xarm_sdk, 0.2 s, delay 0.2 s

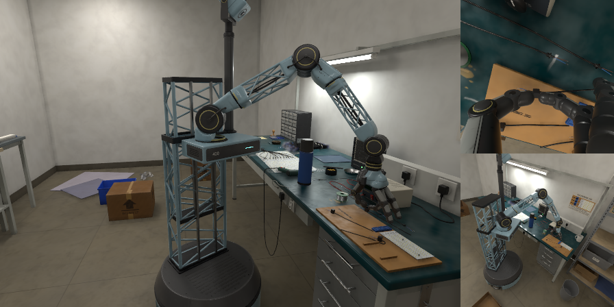R 670 392 43, 0 0 -100, 99 -12 0, 6, tips 0 -18 158, 30 110 168, 0 12 160, -30 109 168. Base. Camera 1114 -715 548, -76 60 -25, 62 78 0
arm.set_servo_cartesian([669.7, 391.9, 42.6, 179.9, -0.3, 83.1])
arm.set_gripper_position(36)
arm.move_thumb(0.0, -17.6, 158.1)
arm.move_index(30.3, 109.6, 168.5)
arm.move_middle(0.0, 12.2, 160.0)
arm.move_ring(-30.3, 109.2, 168.4)
base.move(0.0, 0.0, 0.0)

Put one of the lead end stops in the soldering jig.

arm.set_servo_cartesian([682.2, 382.0, 68.9, 180.3, -0.6, 59.7])
arm.set_gripper_position(0)
arm.move_thumb(0.0, -7.6, 153.1)
arm.move_index(30.3, 97.2, 175.0)
arm.move_middle(0.0, -2.8, 152.0)
arm.move_ring(-30.3, 96.9, 175.2)
